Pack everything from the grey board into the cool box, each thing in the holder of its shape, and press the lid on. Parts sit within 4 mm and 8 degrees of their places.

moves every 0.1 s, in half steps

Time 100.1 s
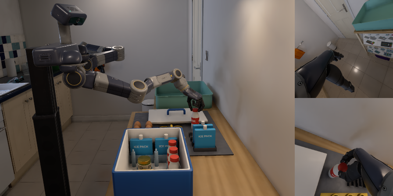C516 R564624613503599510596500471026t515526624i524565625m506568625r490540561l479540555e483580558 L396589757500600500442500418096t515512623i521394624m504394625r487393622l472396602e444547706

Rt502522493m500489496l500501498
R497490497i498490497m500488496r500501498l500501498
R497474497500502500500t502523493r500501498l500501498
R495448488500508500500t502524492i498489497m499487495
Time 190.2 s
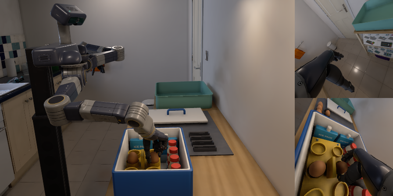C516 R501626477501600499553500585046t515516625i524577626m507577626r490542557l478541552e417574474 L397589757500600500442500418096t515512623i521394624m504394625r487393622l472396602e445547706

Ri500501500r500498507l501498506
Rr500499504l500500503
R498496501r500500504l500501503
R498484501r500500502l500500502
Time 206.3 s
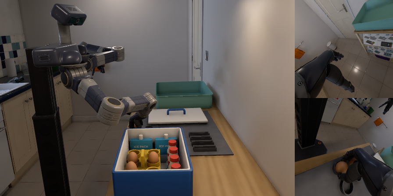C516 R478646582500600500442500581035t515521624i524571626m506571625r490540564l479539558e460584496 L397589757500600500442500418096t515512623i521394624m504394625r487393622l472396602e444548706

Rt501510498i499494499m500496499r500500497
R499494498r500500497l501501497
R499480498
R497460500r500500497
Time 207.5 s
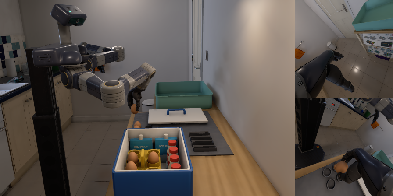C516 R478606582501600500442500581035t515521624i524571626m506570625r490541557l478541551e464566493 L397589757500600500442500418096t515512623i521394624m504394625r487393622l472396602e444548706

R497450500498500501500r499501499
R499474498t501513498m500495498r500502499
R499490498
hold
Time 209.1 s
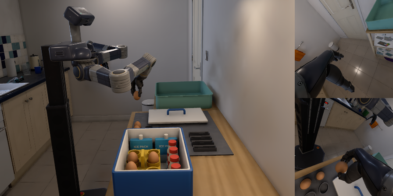C516 R479601625500600499442500582035t515521624i525571626m506570625r490543556l478542551e466563536 L398589801500600499442499418096t515512623i521394624m504394625r487393622l472396602e446548748

B502512500
hold
hold
hold
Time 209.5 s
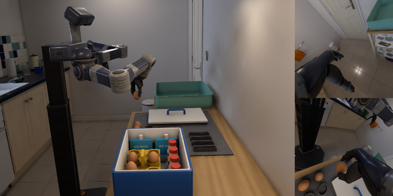C516 R479601626500600500442500582035t515521624i525571626m506570625r490543556l478542551e466563539 L398588802500600500442500418096t515512623i521394624m504394625r487393622l472396602e446548751

hold
hold
hold
hold
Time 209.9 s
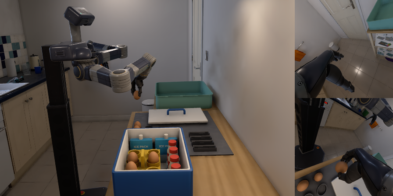C516 R479601628500600500442500582035t515521624i525571626m506570625r490543556l478542551e466563540 L398589803500600499442500418096t515512623i521394624m504394625r487393622l472396602e446548751

hold
R498488489500506500500
R499478480500510500500
R499476453500514500500
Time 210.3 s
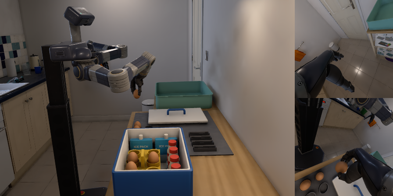C516 R479598624500600500446500584035t515521624i525571626m506570625r490543556l478542551e464562538 L398589803500600500442500418096t515512623i521394624m504394625r487393622l472396602e446548752

R498480425500518500500e437498449
R500490402502520499500e416504440
R499500392500518500500e410510445
R501504391500518500500e412512457
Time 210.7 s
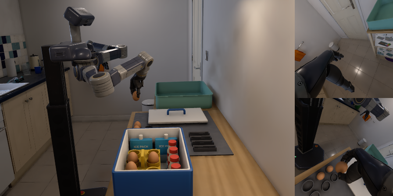C516 R479597603500600500459500591035t515521624i525571626m506570625r490543556l478542551e447563526 L398588803500600500442500418096t515512623i521394624m504394625r487393622l472396602e446548752

R503504394500520500500t502511498i498493499m500496499e415510465
R502504395500520500500t502512498m500495499r500500499e420508474
R501504394498520501500t502513498i499492499e421506479
R501504391498520501500i499492498e430508486
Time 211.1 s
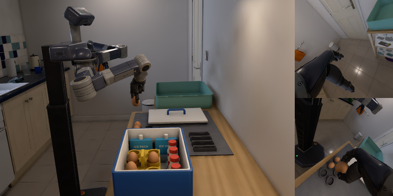C516 R480598580500600501474499596035t515521624i524571626m506570625r490543556l478542551e428565520 L398589803500600500442500418096t515512623i521394624m504394625r487393622l472396602e446548751

R499504392498520501500e440506491
R501504394499520498500e448502495
R502506392499520498500e455500497
R501504394498520501500e465500499
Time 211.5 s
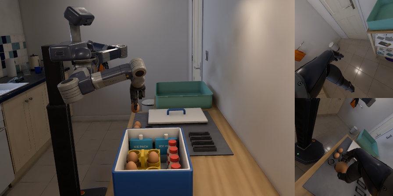C516 R480599556500600501489499599035t515521625i524571626m506570625r490543556l478542551e416567518 L398589803500600500442500418096t515512623i521394624m504394625r487393622l472396602e446548751

R501504394498520501500e475492498
R502504395499520498500e480492499
R501504394499520498500e489492499
R501504394498518501500e497488500
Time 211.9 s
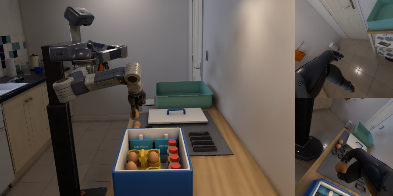C516 R481600533500600501504499600035t515521625i524571626m506570625r490543556l478542551e411565518 L398588803500600500442500418096t515512623i521394624m504394625r487393622l472396602e446548751

R501508394498518501500e507488499
R502514395497518500500e513492500
R502522398499520498500e520494499
R503534402499522498500
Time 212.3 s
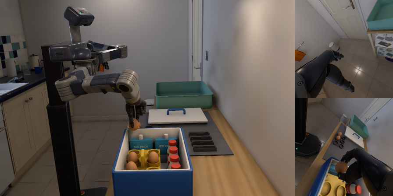C516 R481604510501600501519499598035t515521625i524571626m506570625r490543556l478542551e413564518 L398589803500600500442500418096t515512623i521394624m504394625r487393622l472396602e446548751

R504546410497526500500
R501564428498528501500
R500574448498526501500
R501564470497520500500t500513497e504526505
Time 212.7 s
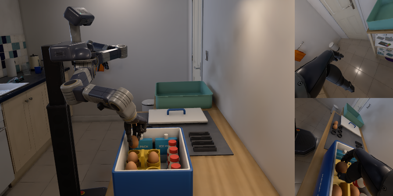C516 R481618496500600501538499593035t515521625i524571626m506570625r490543556l478542551e418568519 L398588802500600500442500418096t515512623i521394624m504394625r487393622l472396602e446548751

R502542490499514498500e493514504
R500520500
hold
R498498501497500500500
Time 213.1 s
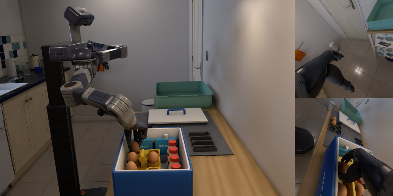C516 R482623495500600501542499591035t515521624i524571626m506570625r490543556l478542551e418570519 L398589803500600500442500418096t515512623i521394624m504394625r487393622l472396602e446548751

R498498501t501509499i500494499m500497499
hold
hold
R497504503t501510498i499494499
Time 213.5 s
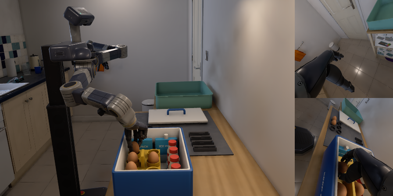C516 R482623495500600500542500591035t515521625i525571626m506570625r490543556l478542551e417570519 L398588802500600500442500418096t515512623i521394624m504394625r487393622l472396602e446548751

R497512505502500499500
R498514504
R498512501
R498506501
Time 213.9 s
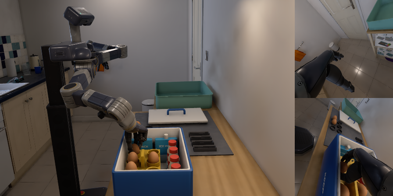C516 R482626496501600500542499591035t515521624i524571626m506570625r490543556l478542551e417572519 L398588802500600500442500418096t515512623i521394624m504394625r487393622l472396602e446548751

hold
hold
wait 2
R498498504
hold
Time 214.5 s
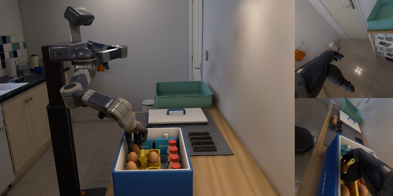C516 R482626496501600500542499591035t515521624i524571626m506570625r490543556l478542551e417572519 L398588802500600500442500418096t515512623i521394624m504394625r487393622l472396602e446548751

hold
hold
Rt501505499i499497499m500498499
Rt500499500i500499500m500499500
Rt500499500i500502500m500502500
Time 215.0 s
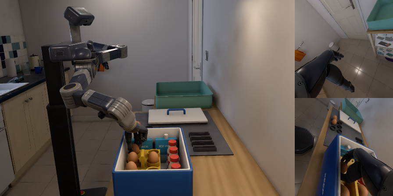C516 R482626496501600500542499591036t515520624i524571626m506570625r490543556l478542551e417572519 L398588803500600500442500418096t515512623i521394624m504394625r487393622l472396602e446548751

Rt500498500i500503500m500503500
Rt500497500i500504500m500505500
Rt500495500i500506500m500506500r500499502l500499501
Rt500497500i500504500r500497503l501497503
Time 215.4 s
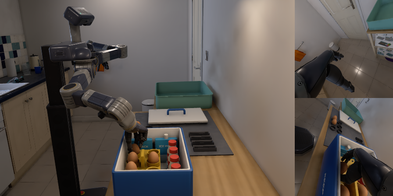C516 R482626496501600500542499591046t515516624i524577626m506576625r490542557l478541551e417572519 L398588803500600500442500418096t515512623i521394624m504394625r487393622l472396602e446548751

Rt500499500r500499505l501498505
Rr500499503l500499504
Rr499501505
R497492500i499499500r500499505l500501503
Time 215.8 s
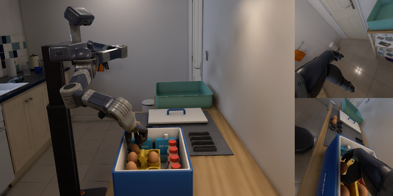C516 R482626496501600500542499591048t515515624i524578626m506578625r490541562l478539556e417572519 L398588803500600500442500418096t515512623i521394624m504394625r487393622l472396602e446548751

R497476500r500499505
R498452504500498500500t500498500i500502500m500502500l501500502
R500428513500494500500l500500501
R506420532500492500500e495464494
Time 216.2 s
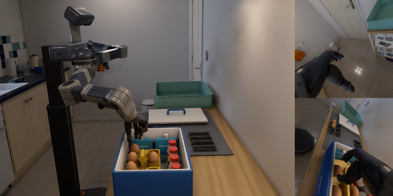C516 R482614498501600500539499592051t514514624i524579626m506579625r490540566l478540558e416569519 L398588802500600500442500418096t515512623i521394624m504394625r487393622l472396602e446548751

R513432555500490500500l500500501
R516452576500488500500
R519472592500490500500e484504500
R518490601500492500500l501499501e487510500
